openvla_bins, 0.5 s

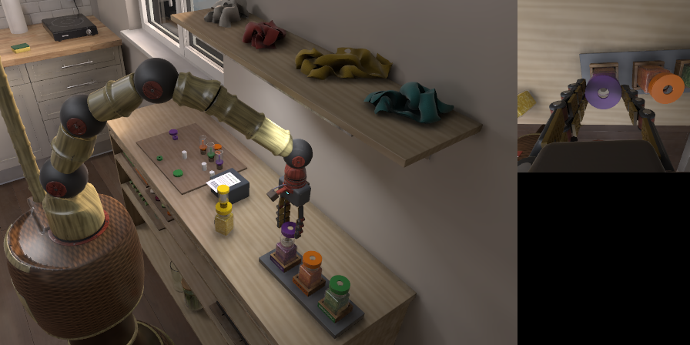R 100 169 1340, -2 80 61, 60 49 -62, 56. Base. Camera 1112, 2 -80 -60

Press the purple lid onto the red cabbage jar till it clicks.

122 135 127 128 128 128 77 128 128 128
